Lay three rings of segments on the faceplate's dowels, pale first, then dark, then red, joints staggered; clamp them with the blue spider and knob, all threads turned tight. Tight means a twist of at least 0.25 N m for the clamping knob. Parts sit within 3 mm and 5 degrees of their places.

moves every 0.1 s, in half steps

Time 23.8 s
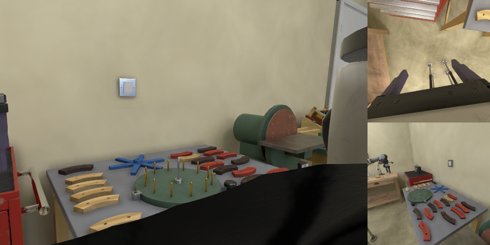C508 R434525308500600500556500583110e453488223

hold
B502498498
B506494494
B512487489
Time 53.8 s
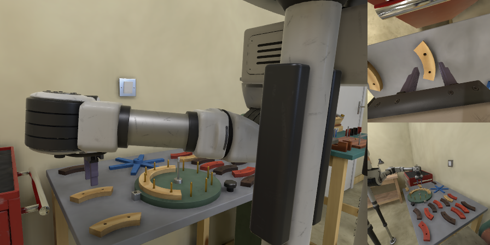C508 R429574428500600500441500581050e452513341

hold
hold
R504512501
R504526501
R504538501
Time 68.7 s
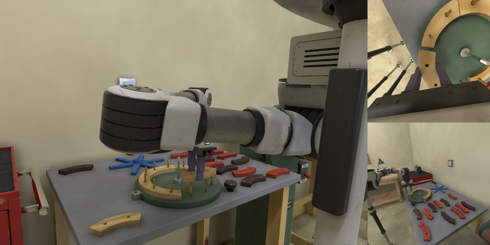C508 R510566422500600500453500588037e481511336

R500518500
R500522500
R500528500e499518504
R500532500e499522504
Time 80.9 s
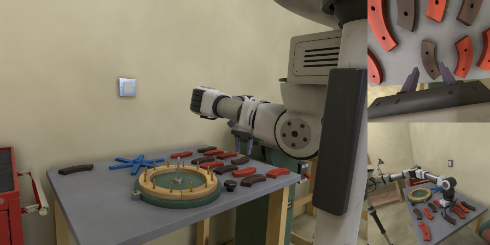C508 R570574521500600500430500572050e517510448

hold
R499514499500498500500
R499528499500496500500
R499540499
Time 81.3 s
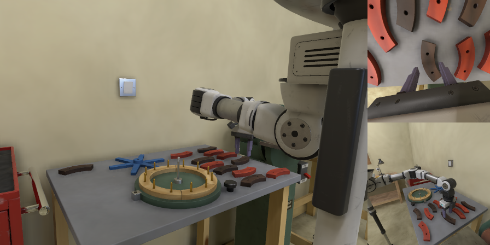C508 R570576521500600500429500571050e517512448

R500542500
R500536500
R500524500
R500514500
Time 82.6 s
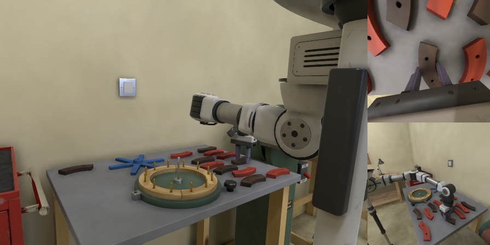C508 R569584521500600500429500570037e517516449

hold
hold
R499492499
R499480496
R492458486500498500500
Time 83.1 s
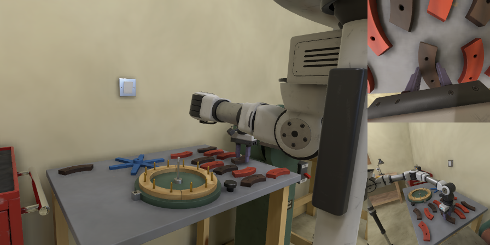C508 R569582520500600500429500570037e517515448

R482432467500496500500
R468420444500494500500
R457428422500490500500
R448448403500488500500
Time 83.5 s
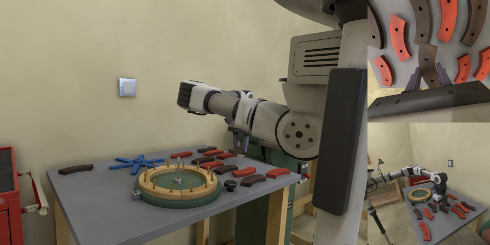C508 R562567507500600501425499566037e507506440

R441472393499488499500
R438490387497486500500e422490406
R438498387497486500500
R438500387497486500500
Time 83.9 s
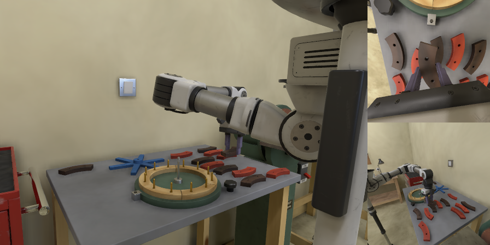C508 R549564484500600501419500558037e490502420

R438500387499486499500
R439502386500486500500
R439502386500486500500
R438500387497486500500
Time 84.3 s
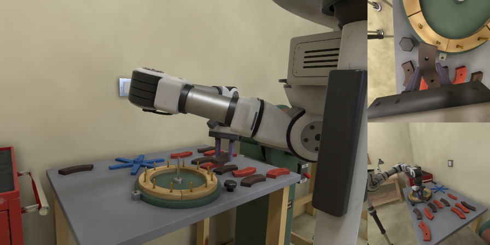C508 R536565460500600501413499550037e479500395

R438500387497486500500
R443500396500488500500
R452500410500490500500e497512380
R464500434499492499500
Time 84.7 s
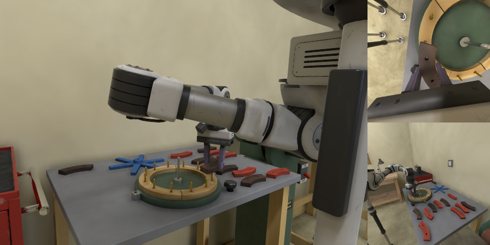C508 R526564442500600501410499543037e476501366

R476502459499494499500
R486502477
R494500491
hold
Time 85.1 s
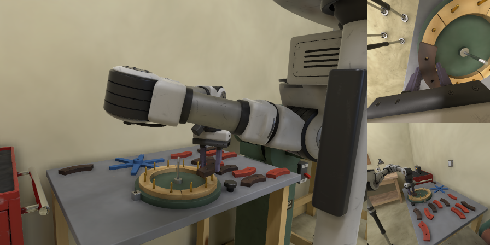C508 R522565436500600501409500541037e476502358

R500500500
hold
R500502500
R500506500499500501500
R500510500
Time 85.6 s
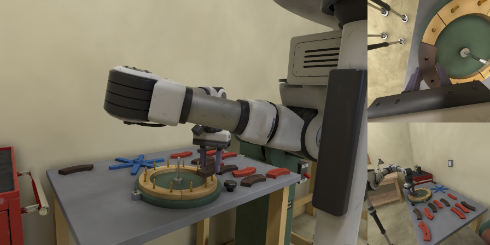C508 R522566436500600500409500541037e476502358

R499512499
R500516500
R501520499
R501526499
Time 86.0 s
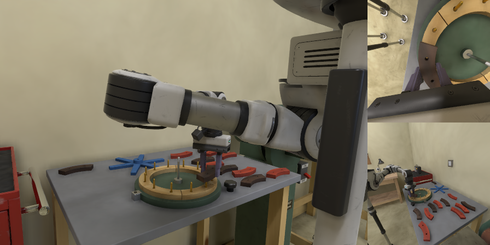C508 R522569435500600500409500541037e476504359

R500530500
R500530500
R500526500
R500518500
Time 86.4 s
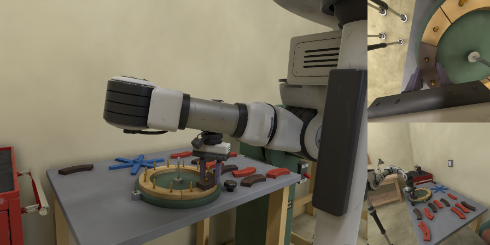C508 R522575435500600500409500541037e476507359

R500508500
hold
hold
R500502500500500500513
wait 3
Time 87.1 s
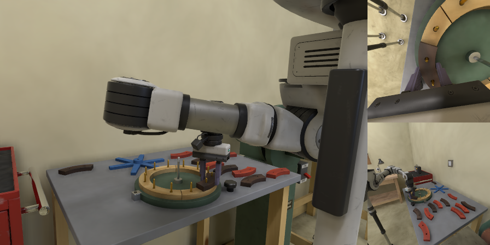C508 R522576435500600500409500541041e475507359

hold
hold
R500492500
R500480500
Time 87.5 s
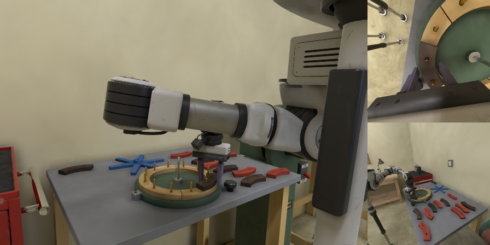C508 R522575435500600500409500541050e476507359

R508466506500502500500
R520450514500506500500
R539452526500512500500
R557470539500518500500
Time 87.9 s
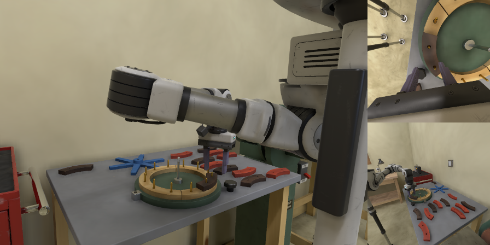C508 R528566439500600500411500546050e476502364

R577488553500524500500
R593496563500530500500
R601502566500532500500
R602506568501532499500
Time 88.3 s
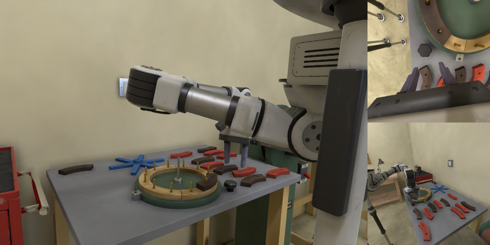C508 R548565452499600500423500564050e478499391

R593518563501530499500
R579536552500526500500
R560542539500520500500e531528581
R539534526501512499500
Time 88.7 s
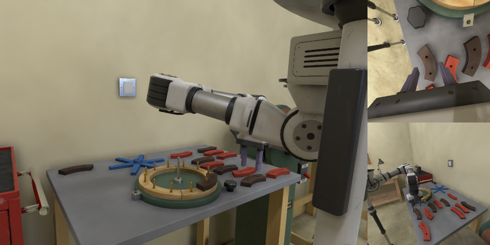C508 R563572463499600500436500577050e487503415

R520520514501506499500
hold
R501502501
hold
hold
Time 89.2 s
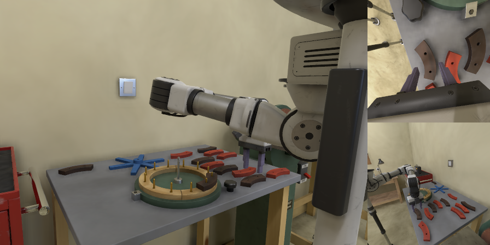C508 R565574464500600500437500578050e488505418

R499512501
R497526503
R497538503
R499542501
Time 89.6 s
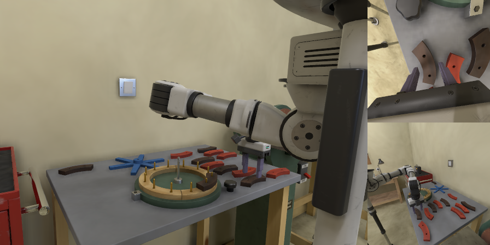C508 R564580464500600500437500578050e488507418

R500536500
R500524500
R501512501
hold
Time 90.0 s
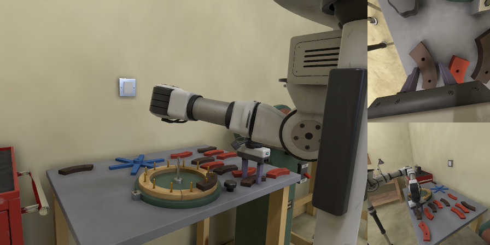C508 R564584465500600500437500578050e488510419

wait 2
R500500500500500500460
R500500500500500500460
R500500500500500500460
R500500500500500500460
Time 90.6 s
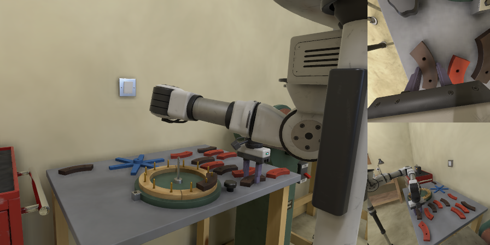C508 R564584465500600500437500577037e488510419

R500500500500500500490
R500500500500500500490
R499494499500500500490
R499484499500502500500
R490462498500510500500
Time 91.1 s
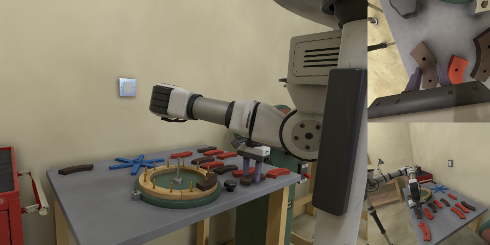C508 R564582464500600500438500578037e488509419

R477438500500522500500
R460426499500540500500
R445428501500556500500
R431444501500570500500
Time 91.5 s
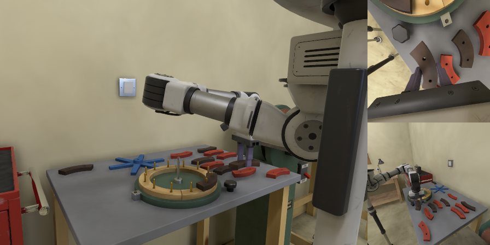C508 R555567464500600501467499594037e484503411

R421466499499582501500e471514439
R417486498499588501500e472526440
R415496499500588500500
R415500499500586500500
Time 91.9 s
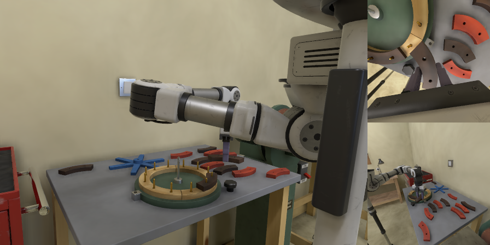C508 R537564464501600500528500596037e478507397

R418500499500586503500
R425500500500580503500
R436500501500568500500
R452500499500550500500
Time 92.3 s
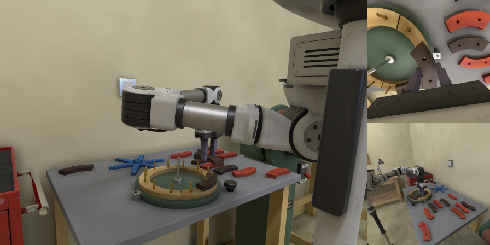C508 R522564464500600500573500568037e476511388

R470500498500532500500
R483500500501518501500
hold
hold
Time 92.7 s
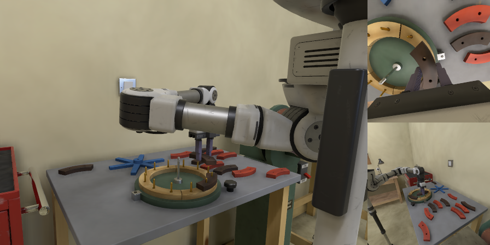C508 R519564464500600501581500559037e475512385

hold
R501504501
R501508501497500500500
R501512501
R503516500
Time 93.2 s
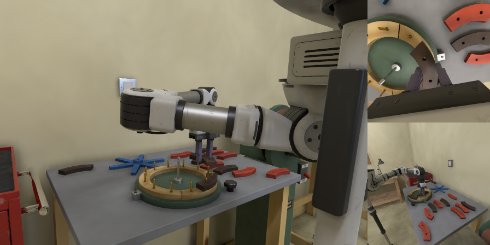C508 R519566464500600499581501559037e475512386

R501520499
R500522500
R500526500
R501530501
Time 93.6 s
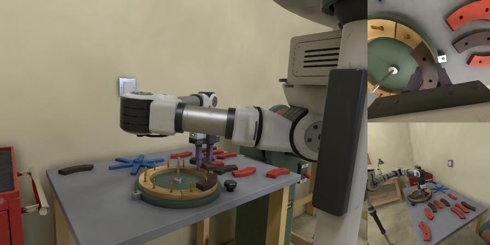C508 R519571464500600499581501559037e475514386

R501530499
R500524500
R501514501
hold
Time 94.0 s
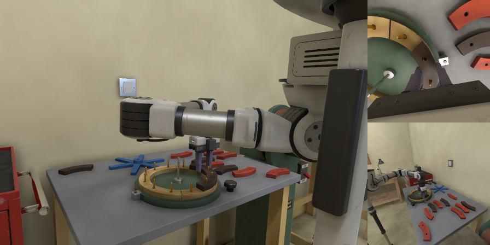C508 R519575464500600499581501559037e475517386

hold
R500502500500500500513
hold
hold
hold
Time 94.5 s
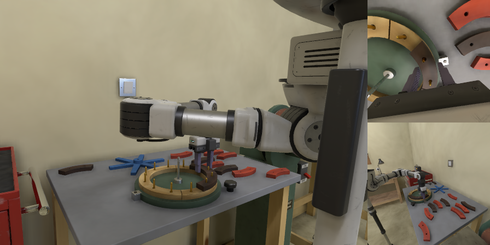C508 R519576464500600499581500559045e475517386

hold
hold
R500494500
R500482500
R504470504500494500500
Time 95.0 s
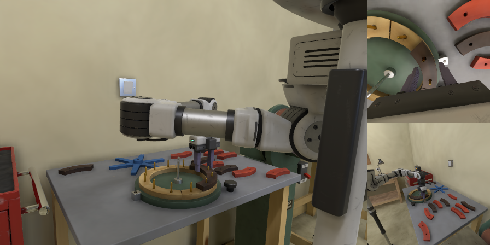C508 R519574464500600499581500559050e475516386

R510462510500484500500
R517468520500468500500
R526482530500452500500
R535494541500436500500
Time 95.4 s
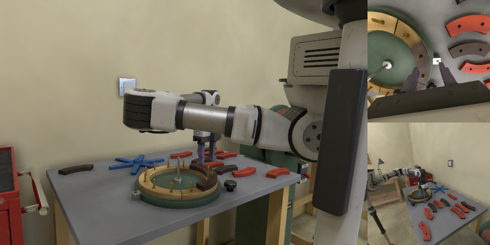C508 R523568468500600499566500575050e476512391

R542500549500422500500
R546502553500414500500e522496568
R549500556501412501500
R547500554501412501500
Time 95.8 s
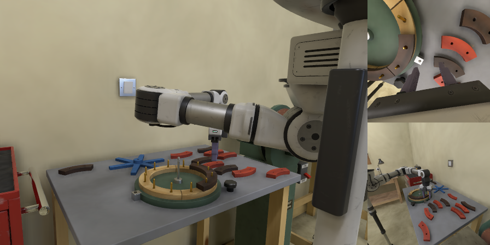C508 R532568479500600499512501599050e481510406

R549500553503412500500
R543508547501420499500
R535522541500432500500
R525530531500450500500
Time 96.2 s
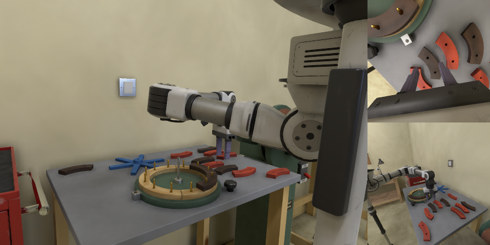C508 R541569488500600500460500592050e487509418

R520526520501468499500
R510518510501482499500
hold
R500502500501498501500
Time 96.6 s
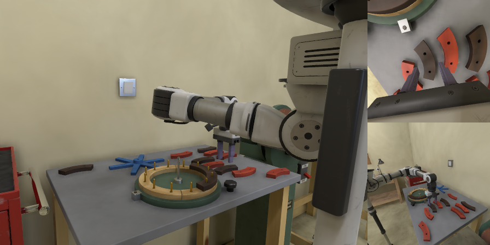C508 R544574492500600500441500581050e489511421

hold
hold
R500512500
R500526500
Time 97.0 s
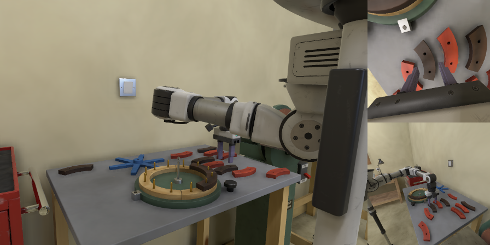C508 R544575492500600500441499581050e489511421

R500538500
R500540500
R500534500
R500526500
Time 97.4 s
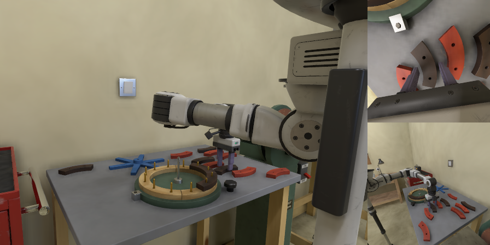C508 R544582492500600500441500581050e489515421

hold
R500504500
R500500500
hold
R500500500500500500460
R500500500500500500460
R500500500500500500460
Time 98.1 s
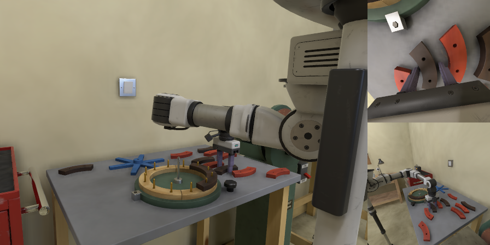C508 R544584492500600500441500581050e489516421

hold
R500500500500500500462
hold
R500498500
R499488499
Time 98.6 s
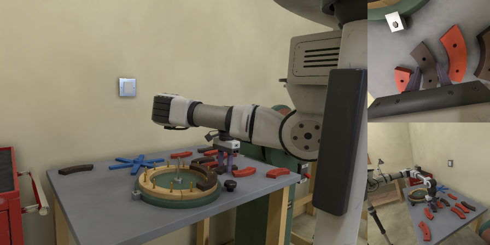C508 R544584492500600500441500581037e489515421

R497474494500496500500
R490450484500484500500
R482428470500468500500
R470412452499450499500
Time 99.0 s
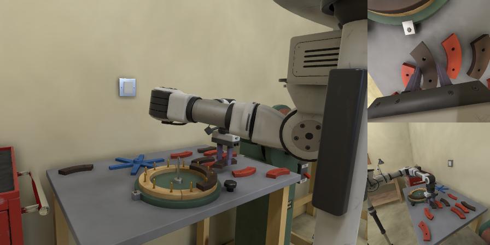C508 R542574489500600501432499573037e487510417

R461410437499434499500e471454430
R454416424500422500500
R449430416499416501500
R446452413497412500500
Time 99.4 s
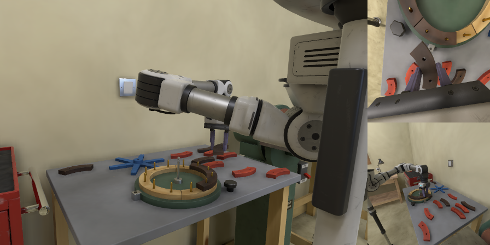C508 R533557473500600501404499528037e481500400

R447474414499410499500
R447490414500410500500
R447498414500412500500
R449500413499412499500
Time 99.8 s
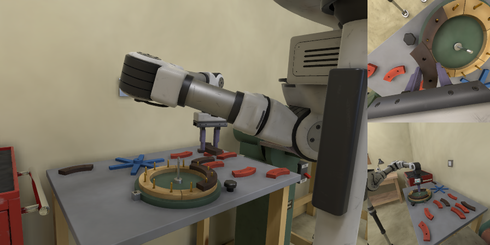C508 R521554455500600501407500464037e478493376

R447500414499412499500
R447500414500412500500
R447502414500412500500
R449508416500412500500e532488393
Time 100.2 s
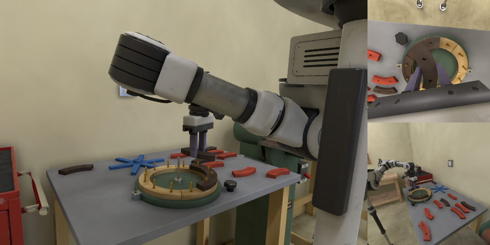C508 R512554439500600501441501419037e481489351

R452518419499416499500e528514400
R457534430497428500500e517540417
R464546443499440501500e515540438
R476542462499458501500e513520459
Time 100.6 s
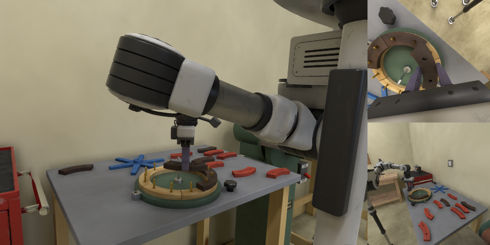C508 R501560422500600500499500400037e486495333

R486528477500476500500
R493514490500490500500
hold
hold
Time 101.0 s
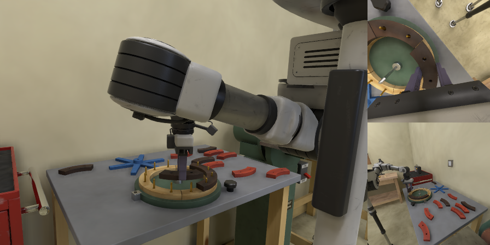C508 R499564419500600500511500401037e487496330

hold
R501502499
R503508500
R503512500
R501516501
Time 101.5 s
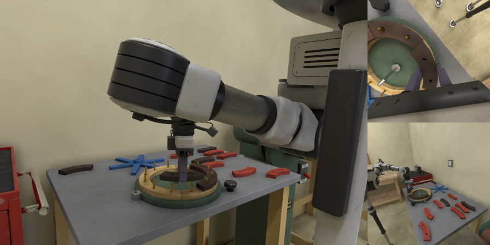C508 R500566419500600500511500401037e487496330

R500518500
R499522499
R500526497
R500530500
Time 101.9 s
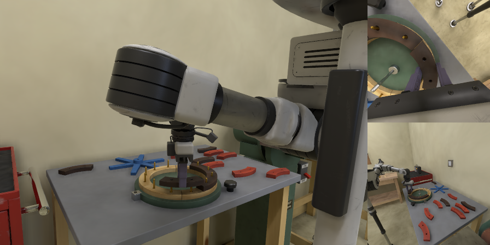C508 R499570419500600500511500401037e486498330

R501530499
R501524499
R501514499
hold
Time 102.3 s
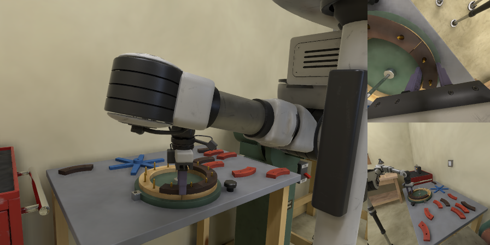C508 R499575419500600500511500401037e486501331

hold
R501500499500500500513
hold
hold
hold
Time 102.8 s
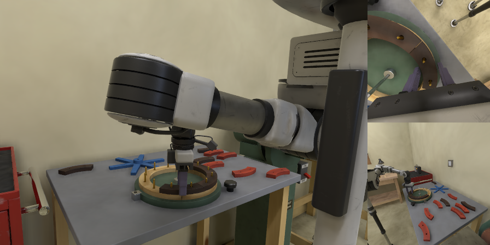C508 R500575419500600500511500401050e486501331

hold
hold
R499494501
R499482501
R501466510
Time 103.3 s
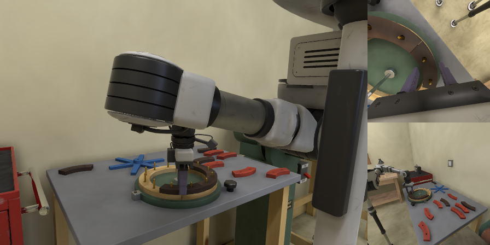C508 R500575419500600500511500401050e486500331

R505450523500498500500
R511454545500494500500
R516472571500490500500
R521488594499486499500
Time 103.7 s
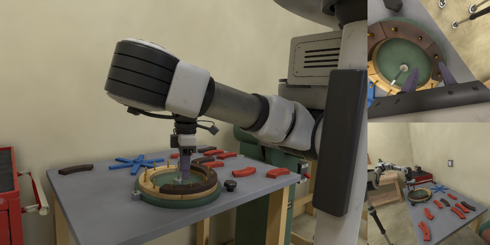C508 R502565428500600500515500401050e483495340

R524496611499484499500
R527500619500482500500
R528500623501482501500e484502636
R530500622501482501500
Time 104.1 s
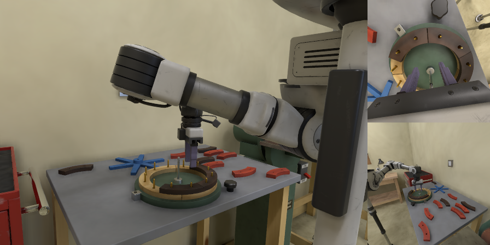C508 R506565449500600499526499403050e478493369

R528502621500484500500
R527502622500484500500
R527500622501482501500
R527500622501482501500
